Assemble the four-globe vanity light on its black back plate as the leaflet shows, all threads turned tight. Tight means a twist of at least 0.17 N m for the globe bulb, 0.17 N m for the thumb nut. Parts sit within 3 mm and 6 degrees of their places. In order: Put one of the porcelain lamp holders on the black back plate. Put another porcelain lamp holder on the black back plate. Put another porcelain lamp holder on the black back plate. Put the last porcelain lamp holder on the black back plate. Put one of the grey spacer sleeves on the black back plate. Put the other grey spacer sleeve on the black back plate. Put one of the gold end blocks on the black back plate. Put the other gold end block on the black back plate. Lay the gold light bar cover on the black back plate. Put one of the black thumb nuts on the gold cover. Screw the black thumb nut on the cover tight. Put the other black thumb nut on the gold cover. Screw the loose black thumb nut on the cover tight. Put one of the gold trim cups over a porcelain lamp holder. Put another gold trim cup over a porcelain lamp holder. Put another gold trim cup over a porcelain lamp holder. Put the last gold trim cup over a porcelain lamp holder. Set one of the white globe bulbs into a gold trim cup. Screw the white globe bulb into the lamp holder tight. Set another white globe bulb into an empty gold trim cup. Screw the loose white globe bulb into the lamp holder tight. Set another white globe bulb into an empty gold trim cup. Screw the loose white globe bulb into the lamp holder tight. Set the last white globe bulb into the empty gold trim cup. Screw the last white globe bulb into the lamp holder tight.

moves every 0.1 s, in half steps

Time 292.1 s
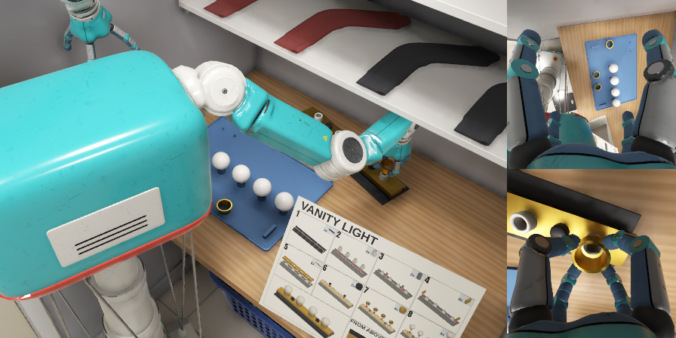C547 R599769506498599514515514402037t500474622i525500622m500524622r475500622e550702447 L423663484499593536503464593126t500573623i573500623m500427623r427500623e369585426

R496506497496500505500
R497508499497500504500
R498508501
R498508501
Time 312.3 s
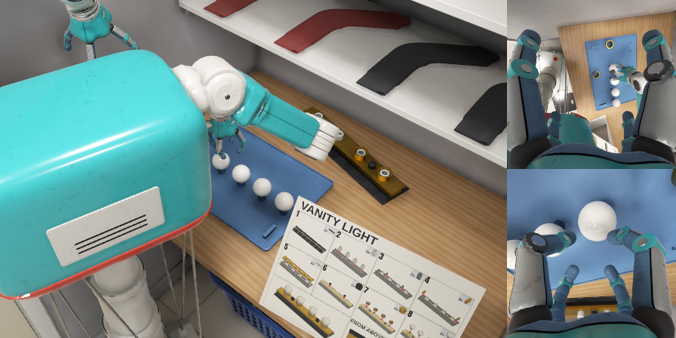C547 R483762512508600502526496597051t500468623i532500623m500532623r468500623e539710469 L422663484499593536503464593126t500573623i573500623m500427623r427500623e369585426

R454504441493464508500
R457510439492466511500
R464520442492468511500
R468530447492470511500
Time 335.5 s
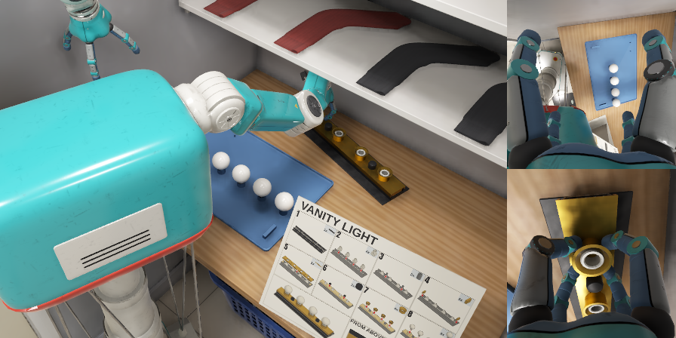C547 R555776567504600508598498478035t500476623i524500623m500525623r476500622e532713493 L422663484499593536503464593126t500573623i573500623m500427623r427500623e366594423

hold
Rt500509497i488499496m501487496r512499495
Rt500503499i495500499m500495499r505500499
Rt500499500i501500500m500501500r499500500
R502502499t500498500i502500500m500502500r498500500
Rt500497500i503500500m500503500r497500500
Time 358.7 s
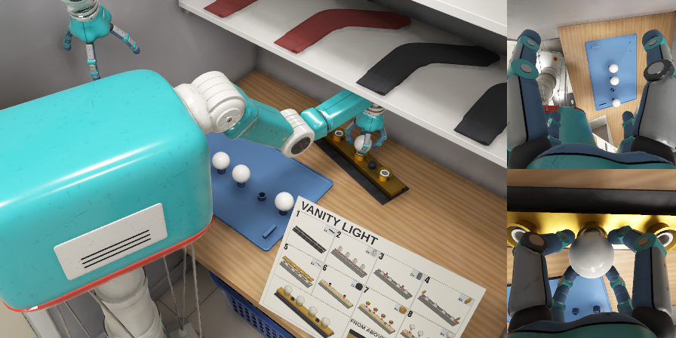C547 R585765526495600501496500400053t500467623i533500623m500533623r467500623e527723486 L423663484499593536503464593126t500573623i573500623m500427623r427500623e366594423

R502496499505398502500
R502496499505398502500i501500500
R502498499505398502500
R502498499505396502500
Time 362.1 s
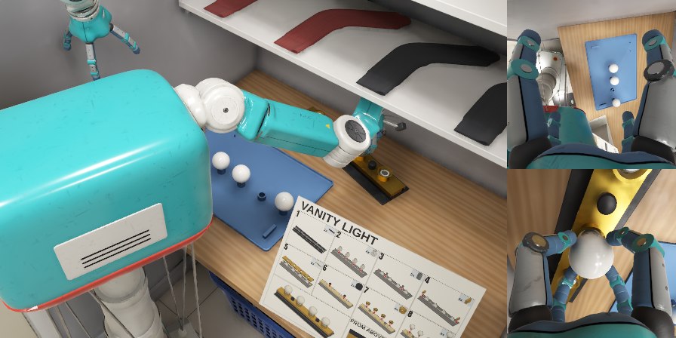C547 R583766526496600501404496472049t500469623i531500623m500531623r468500623e554704460 L422663484499593536503464593126t500573623i573500623m500427623r427500623e366594423

R500498500500510500500t500502499i497500499m500498499r503500499
R500498500500520500500t500507498i491500497m500492497r510500497
R500500500500536500500t500512496i485500495m500486495r517500495
R500498500498566501500t500513496i483500494m500484494r518500494
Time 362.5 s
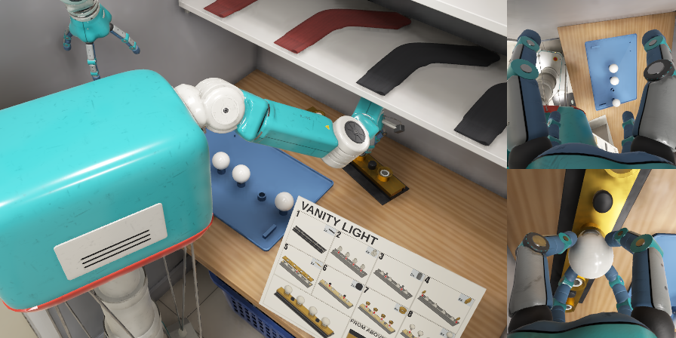C547 R584766526496600501401496488046t500470623i529500623m500529622r470500623e554705460 L423663484499593536503464593126t500573623i573500623m500427623r427500623e366594423

R499498498496592500500m500484495e487522505
R499500498496604500500
R499500498497604499500
R499500498497604499500
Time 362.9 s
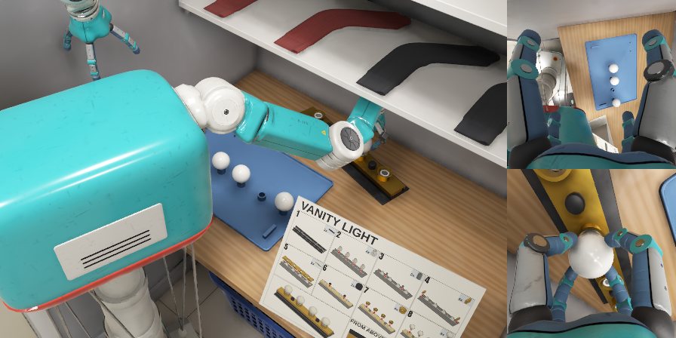C547 R584766526496600502418496558045t500470623i528500623m500529622r470500623e551709461 L422663484499593536503464593126t500573623i573500623m500427623r427500623e366594423

R500500500496604500500
R502500499496604500500
R501500497496606500500
R499500498496606500500
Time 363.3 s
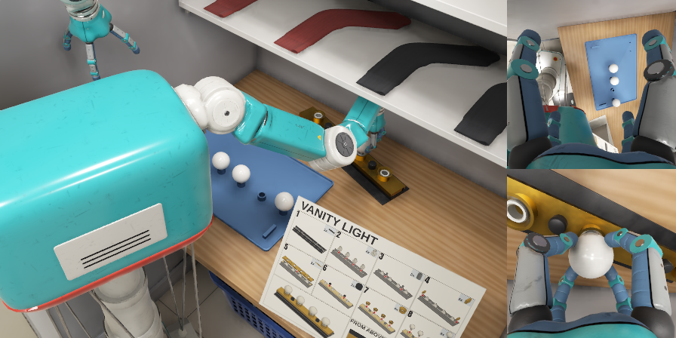C547 R584766526496600502483498599045t500471623i528500623m500529622r470500623e548713463 L422663484499593536503464593126t500573623i573500623m500427623r427500623e366594423

R499500498496606500500
R501500497496604500500
R501500497496604500500
R499500498496604500500e476520523
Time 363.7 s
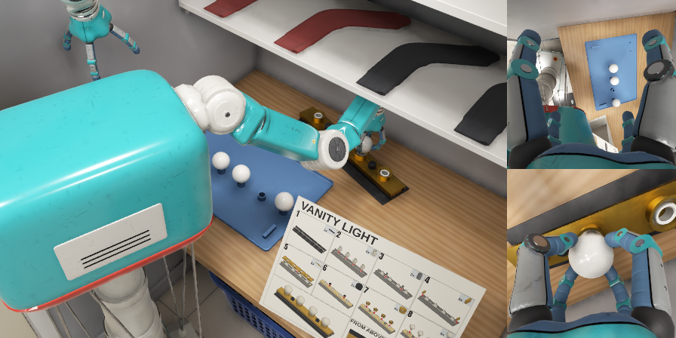C547 R584766526496600502558501581045t500471623i528500623m500529622r470500623e544717465 L422663484499593536503464593126t500573623i573500623m500427623r427500623e366594423

R499500498496604500500
R499500498496604500500
R499500498496604500500
R499502498496604500500
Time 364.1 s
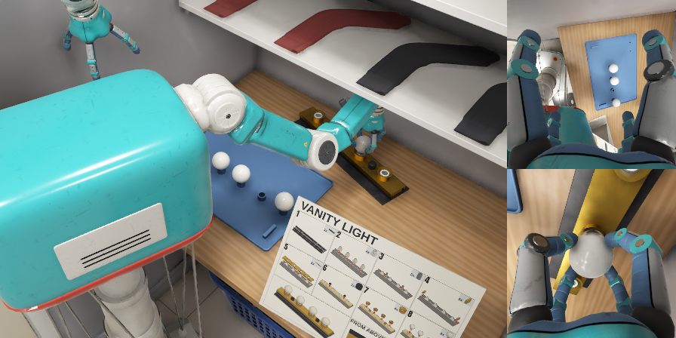C547 R584765526496600502599503516045t500471623i528500623m500529622r470500623e539721470 L422663484499593536503464593126t500573623i573500623m500427623r427500623e366594423

R499502498496604500500
R499500498494606501500
R499502498494606501500
R497502499496604500500
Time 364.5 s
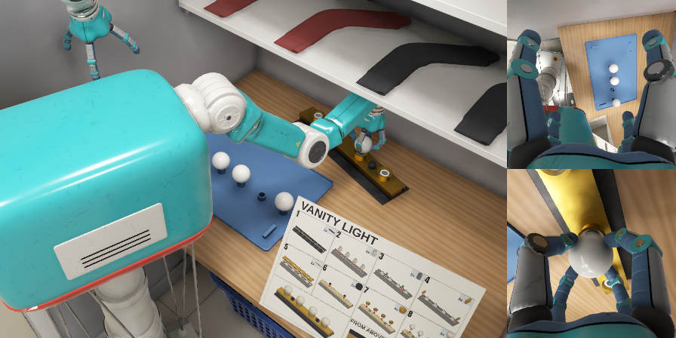C547 R585765526496600501581504441045t500471623i529500623m500529622r471500623e535723476 L422663484499593536503464593126t500573623i573500623m500427623r427500623e366594423

R497502499496604500500
R497502499496604500500
R497502499496604500500
R497502499496604500500
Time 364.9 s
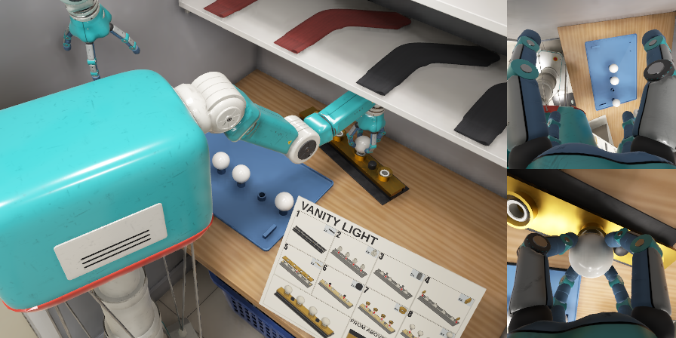C547 R585765526496600502515502401044t500471623i529500623m500529622r471500623e530724482 L423663484499593536503464593126t500573623i573500623m500427623r427500623e366594423

R498502501496606500500
R498502501496606500500
R498502501496596500500
R497502502496560500500
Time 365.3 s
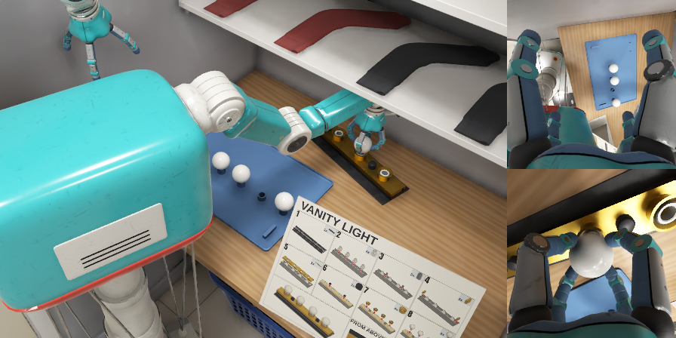C547 R585765526496600502442499418044t500471623i529500623m500529623r471500623e525723489 L422663484499593536503464593126t500573623i573500623m500427623r427500623e366594423

hold
R497502499499502503500
hold
Rt500508497i487500495m500488496r511500496
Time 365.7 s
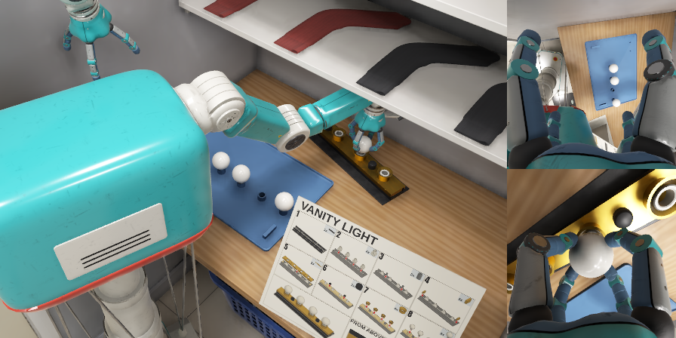C547 R585765526496600501434498425044t500471623i529500623m500529623r471500623e525722490 L423663484499593536503464593126t500573623i573500623m500427623r427500623e366594423

R498500501t500503499i496500499m500496499r504500499e496496509
R500498500501492502500t500499500i501500500m500501500r499500500e495494512
R500500500501472502500t500498500i502500500m500502500r498500500e497496506
R500502500501450502500t500497500i503500500m500503500r497500500
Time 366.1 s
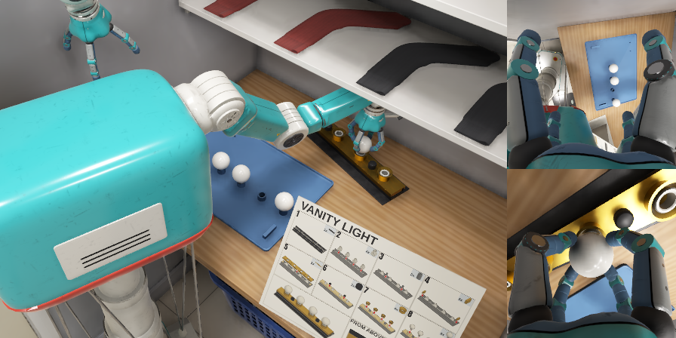C547 R585765526496600501441498419048t500469623i531500623m500530623r469500623e524722491 L422663484499593536503464593126t500573623i573500623m500427623r427500623e366594423

R500500500503424501500m500503500r497500500
R502498499504404500500t500499500r498500500
R502496499505394502500
R502496499505394502500e526506460
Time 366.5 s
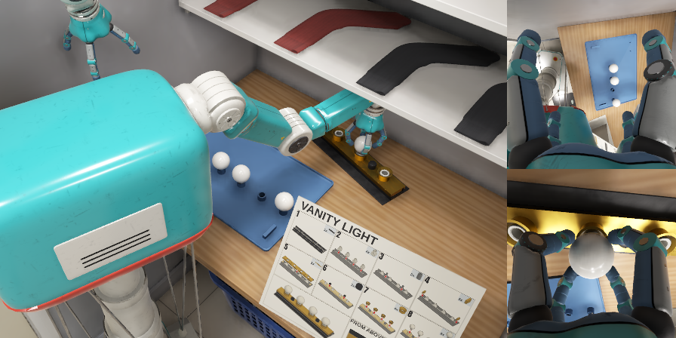C547 R585766526496600501504501400053t500467623i533500623m500533623r467500623e527723487 L422663484499593536503464593126t500573623i573500623m500427623r427500623e366594423

R502498499505394502500
R501498497505394502500i501500500
R502498499505394502500
R502498499505394502500
